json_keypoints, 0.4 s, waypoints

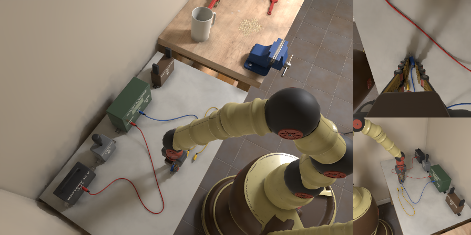R 442 202 20, 0 0 -100, 99 14 0, 19. Base. Camera 235 444 1087, 29 -36 -89, -76 -65 1
{"arm": {"points": [442.2, 202.0, 139.9, 423.1, 199.3, 19.9, 461.4, 204.8, 19.9]}, "base": [0.0, 0.0, 0.000]}

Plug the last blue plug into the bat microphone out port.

{"arm": {"points": [441.2, 202.5, 137.2, 431.2, 200.9, 17.2, 451.0, 203.8, 17.2]}, "base": [-0.1, 0.0, 0.000]}
